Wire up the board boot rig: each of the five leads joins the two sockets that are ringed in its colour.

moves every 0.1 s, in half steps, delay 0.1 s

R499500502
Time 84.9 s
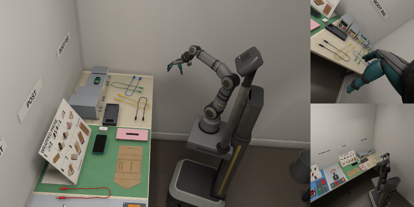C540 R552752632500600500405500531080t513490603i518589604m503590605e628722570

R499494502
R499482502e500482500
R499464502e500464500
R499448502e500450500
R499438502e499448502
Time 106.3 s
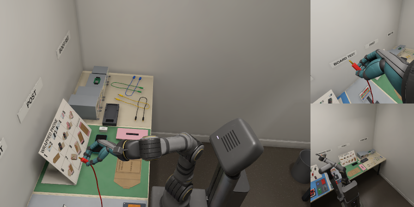C540 R458674377428557461453500588006t512530604i519550605m505547605e548700417

hold
hold
hold
hold
hold
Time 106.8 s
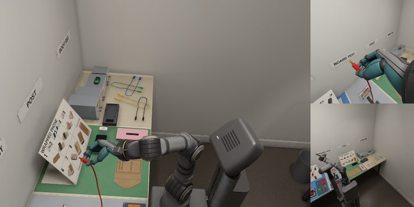C540 R458674377428557461453500588006t512530604i519550605m505547605e548700417

B500499500
B500495500
B500489500
B500483500
B500478500
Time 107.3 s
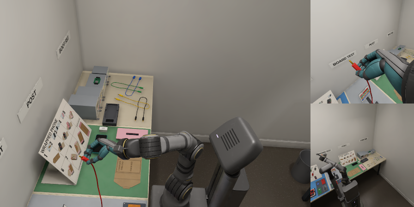C540 R458674381428557461453500588006t512530604i519550605m505547605e548700421

B500472500
B499467501
B499462501
B500457500
B500452500
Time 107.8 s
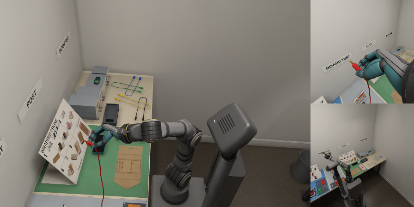C540 R459674399428557461452500588006t512530604i519550605m505547605e548700439

B500448501
B499444501
B499440501
B499437501
B499434501
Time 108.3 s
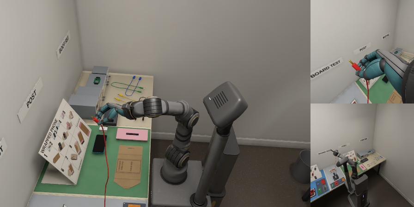C540 R460674433428557461452500588006t512530604i519550605m505547605e549700470

Rt502510497i500495499m500493497 B499431500
B500429500
B500427501
B499426501
B499425501
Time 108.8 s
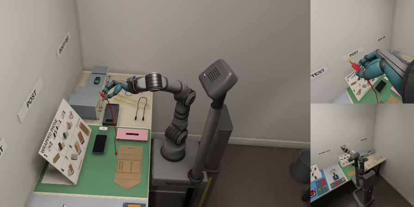C540 R460674467428557461452500588006t512529604i520549605m505547605e550700508

B499424501
B499424501
B499425501
B500426501
B500427501
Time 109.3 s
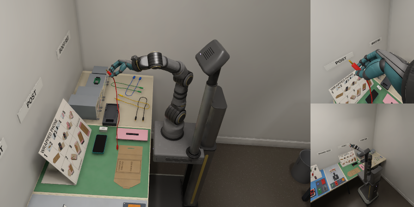C540 R461674507428557460452500588006t513529604i520549605m505547605e551700548

B499429500
B499431500
B499433501
B499436501
B499440501
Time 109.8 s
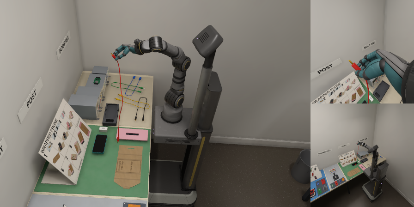C540 R462674547428557460451500587006t513529604i520549605m505547605e551700585

B500443500
B500447500
B500452501
B499457501
B499461500
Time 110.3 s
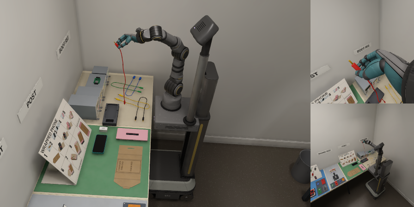C540 R463674573428557460451500587006t513529604i520549605m505547605e552700612

B500466500
B500471501
B500477501
B500483500
B500488500
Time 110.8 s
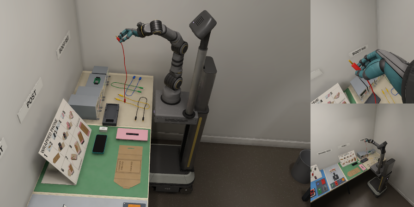C540 R463674586428557460451500587006t513529604i520549605m505547605e552700626

hold
hold
hold
hold
hold
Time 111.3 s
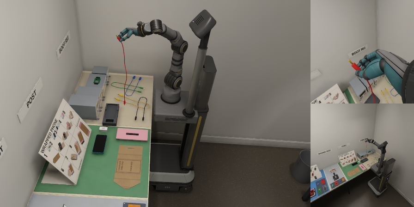C540 R463674586428557460451500587006t513529604i520549605m505547605e552700628

hold
hold
hold
hold
hold
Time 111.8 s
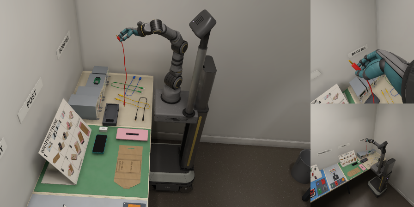C540 R463674586428557460451500587006t513529604i520549605m505547605e552700628

hold
hold
hold
hold
Rt500511497i499495498m500495497
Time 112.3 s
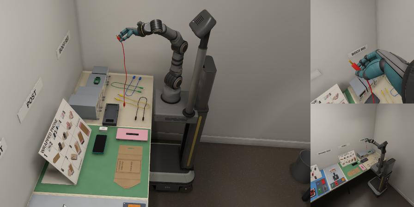C540 R463674586428557460451500587006t513529604i520549605m505547605e552700628

hold
hold
hold
hold
hold
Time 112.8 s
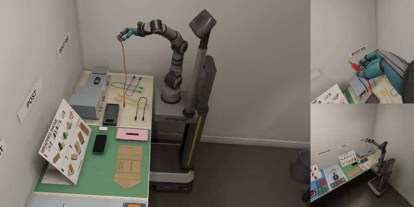C540 R463674586428557460451500587006t512529605i520549605m506547605e552700628

hold
hold
hold
hold
hold
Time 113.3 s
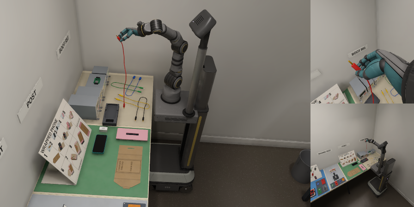C540 R463674586428557460451500587006t512529605i520549605m506547605e552700628

hold
hold
hold
hold
hold
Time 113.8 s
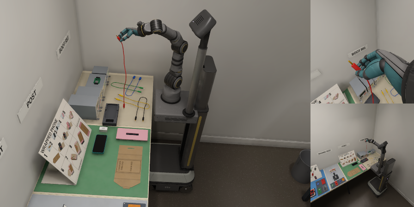C540 R463674586428557460451500587006t512529605i520549605m506547605e552700628

hold
hold
hold
hold
hold
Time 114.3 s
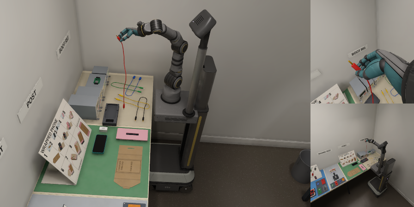C540 R463674586428557460451500587006t512529605i520549605m506547605e552700628

Rt502511496
hold
R496500502
R492504505500502500500
R490512508
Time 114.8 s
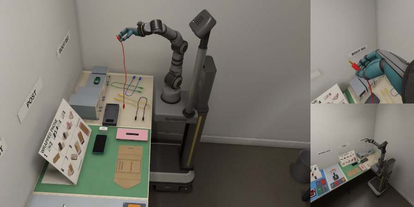C540 R462675587428557460451500587006t512529604i520549605m506547605e552700628

R493524507
R497534505
R498540503
R496540502
R494528506
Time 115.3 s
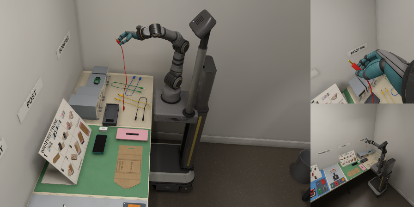C540 R462682587428557461452500588006t512529604i520549605m506547605e555700631

R491520506499502497500
R493520507
R494530506
R498542503
R502550504501502498500
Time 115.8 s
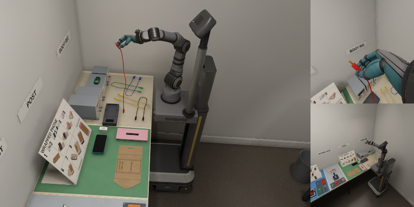C540 R461688588428557461453500588006t512529604i520549605m506547605e557700633

R514552509504506493500
R529558518506510487500
R545572526508516479500
R560590533512522474500
R570606539513526468500
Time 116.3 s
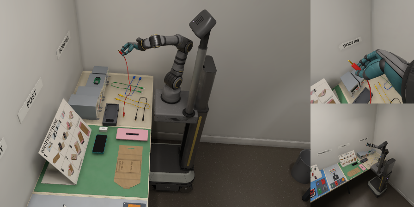C540 R470706593432568473463500593006t513529604i520549605m506547605e562702636

R577616544512528465500e523510524
R580622546512530463500e520510524
R580624546510530461500
R580624546507530462500
R573626546506530461500
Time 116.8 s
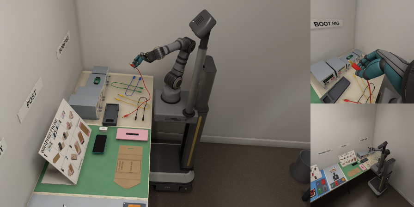C540 R488734603449586492484500599006t513529604i520549605m506547605e568704641

R558632546504528460500
R528636546503526462500
R483636541501520465500e462482471
R438628534501514472500
R403616526499508478500
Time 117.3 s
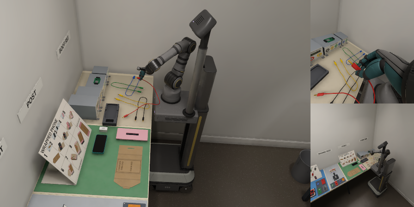C540 R490761612470596500500500600006t513529604i520549605m506547605e564702637

R383606521499504483500
R374598520499500487500
R370596519500498488500
R368596518499498490500
R369596517499498490500
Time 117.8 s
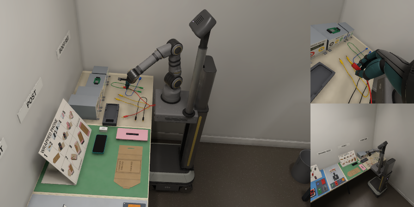C540 R461786616484599501502500600006t513529604i520549605m506547605e537701619

R372600516499498490500
R388602517500498493500
R420608511499498494500
R454602506
R479586503
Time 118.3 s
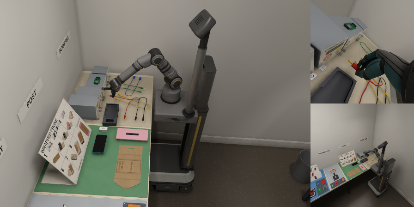C540 R443809619490599500502500600006t513529604i520549605m506547605e512714609

R493560500
R497532501
hold
hold
hold
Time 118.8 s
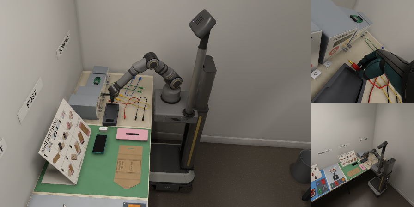C540 R443815619489599500501500600006t513529604i520549605m506547605e508718607

hold
hold
R502500501
R503498499
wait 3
R480502502501504491500
R460506503500506481500
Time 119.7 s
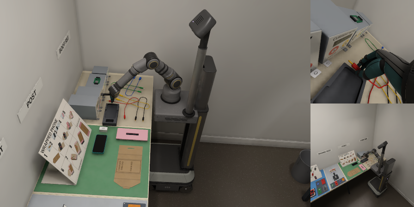C540 R442815618490599500502500600006t513529604i520549605m506547605e508718607

R446508504499508476500
R448508503498508477500
R458504502
R470502502500502493500
R477500502
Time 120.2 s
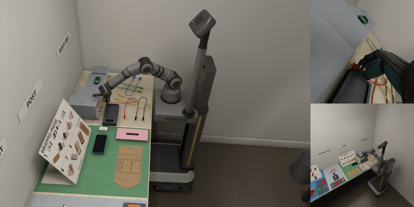C540 R433816619504600500506500600006t513529604i520549605m506547605e498729607

R480500502
R485498502
hold
hold
R499500502
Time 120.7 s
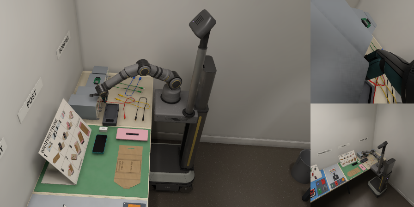C540 R430816619505600500506499600006t512529604i520549605m506547605e496732607

hold
Rt502513496i499494498
R494498501t502514495i499493497m499493497
R490498501t502513496i499494498m499494498
R487500501t503515495i498493498m499493497
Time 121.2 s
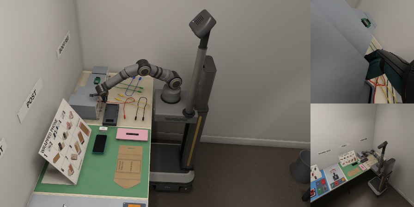C540 R429816619504600500506499600006t512530604i520549605m505547605e496732607

R486500500
R483500501i499493497
R484500499
R482498498499500502500
R481500497
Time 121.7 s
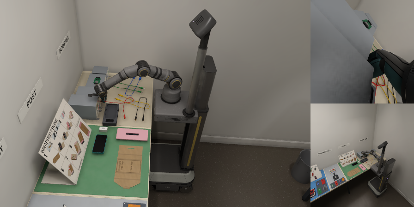C540 R428816619505600500507499600006t511530604i520549605m504547605e494735607

R478500498
R476500497
hold
Rt504515495i498493498
R493500500
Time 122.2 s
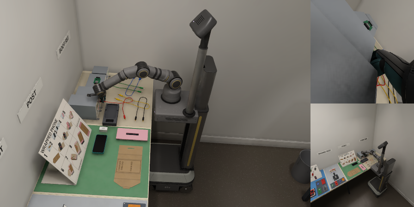C540 R426816618505600500507500600006t510531604i520550605m504548606e493737607

R502500501
R505500503
R508500503
hold
R505500503t502510496i500495498m500494497
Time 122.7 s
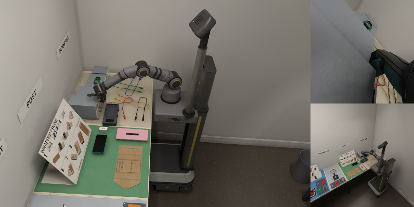C540 R427816618504600500506500600006t512531604i519550605m505548606e495734607

Rt501511496
Rt501513495i499494498
Rt501515495m500493497
Rt501512496i499495499m500495498
Rt500504499i500498499m500498499
Rt500499500i500501500m500501500
Rt500498500
Rt500498500i500502500m500502500
Rt500498500i500503500m500503500
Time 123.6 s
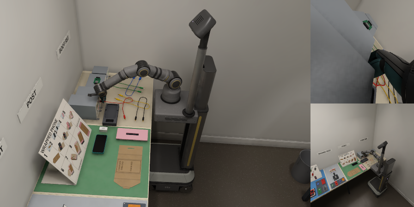C540 R427816619504600500506500600009t512528604i520551605m505549605e495734608

Rt500495500i500506500m500507500
Rt500492500i500508500m500509500
Rt501493500i500505500
Rm500504500
Ri500501500
